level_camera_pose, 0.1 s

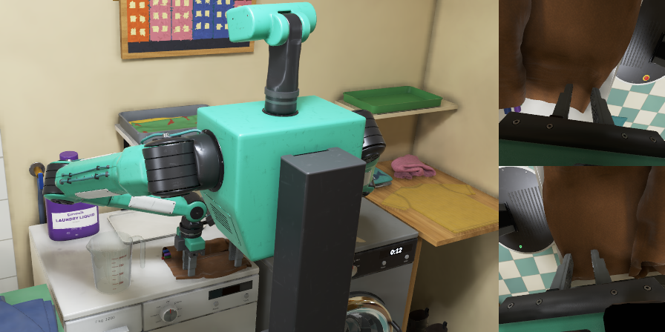R 3 968 1606, -5 100 -1, -48 -2 88, 29. L -135 969 1543, -4 100 1, 47 2 -88, 29. Base. Camera 991, 2 38 93, 100 -5 0
R501742652495600499452498588029 L466742636496600501547502412029 B500500500

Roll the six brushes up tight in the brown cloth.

R503743651496600500452498588026 L466743634497600500547501412026
